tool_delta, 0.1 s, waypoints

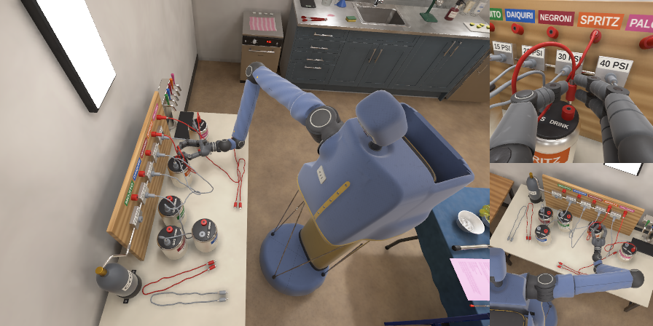R -309 1190 896, -97 -5 -23, -22 -8 97, 9, tips 0 -16 176, 15 13 178, -15 17 178. Base. Camera 1460, 5 82 57, 100 -6 0

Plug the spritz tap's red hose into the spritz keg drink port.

R500500500500500500491t500525487i500481491m500478491 B500500500
